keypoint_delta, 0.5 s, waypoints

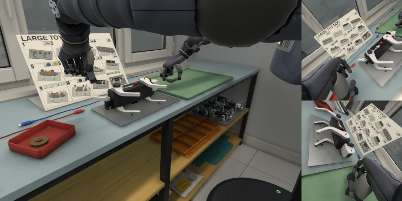R 102 254 890, 0 100 0, -100 0 -4, 12, tips 17 27 107, 17 65 108, 6 44 63, -10 41 57, -21 40 51. L -170 152 517, 14 99 9, 54 0 -84, 12, tips 18 -28 107, 18 -66 108, 7 -43 74, -10 -40 66, -21 -39 60. Base. Camera 1024, 1 37 93, 100 -2 0

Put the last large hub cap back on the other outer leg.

R455455461488500499512500500t501508496i501491496m500501499r500503498l500501499 L500500500502500496497500504t500500500i500500500m500500500r500500500l500500499 B500500500
